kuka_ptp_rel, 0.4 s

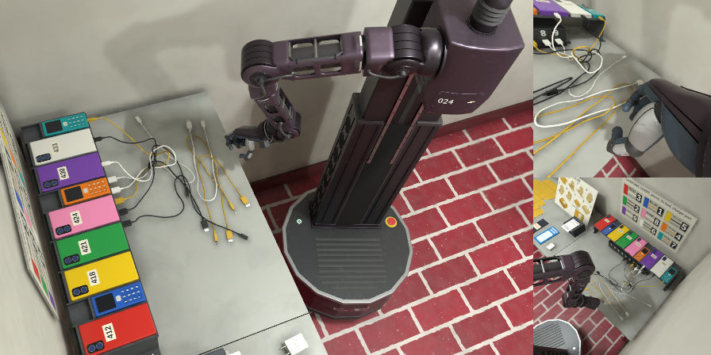R joints -17 80 -77 110 6 -72 -132, 33 -490 73, 30 -29 -91, -69 -72 0, 16, tips 14 20 91, 14 59 92, 5 37 62, -8 34 56, -18 33 50. Torso joints 840. Base. Camera 957 -624 1450, -52 13 -84, 5 99 12

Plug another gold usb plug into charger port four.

PTP_REL {A1 -1.33, A2 -0.10, A3 -2.56, A4 -1.05, A5 -14.04, A6 -0.85, A7 -4.44}
GRIP(15.6)
